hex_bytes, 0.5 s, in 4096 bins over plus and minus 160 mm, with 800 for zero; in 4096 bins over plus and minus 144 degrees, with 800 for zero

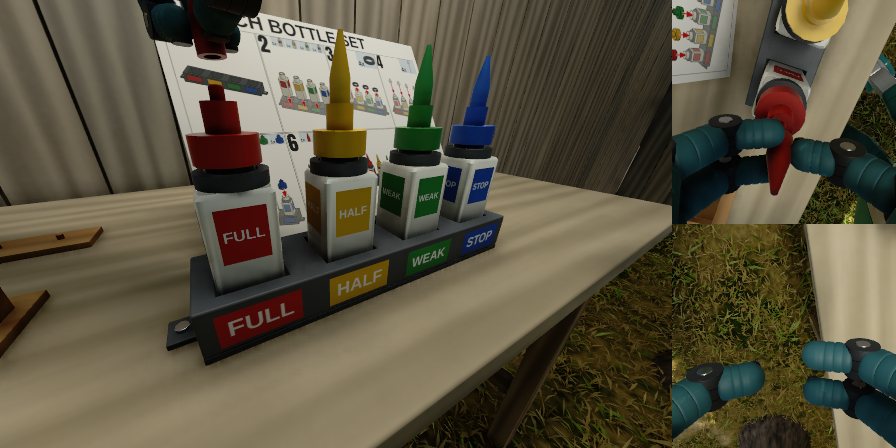R 319 -28 171, -1 100 1, -34 -1 94, 20, tips 0 -19 129, 12 18 131, -12 18 131. L -64 -31 151, 0 100 -2, 69 -1 -73, 3, tips 0 11 128, 12 -8 130, -12 -9 130. Base. Head 0 25. Camera 146, 0 42 91, 100 0 0

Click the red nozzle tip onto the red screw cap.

800800800800800800D708008008008008008008008008007F97F98A38357ED7FBFFF80080080080080080080080E7F4800800800800800
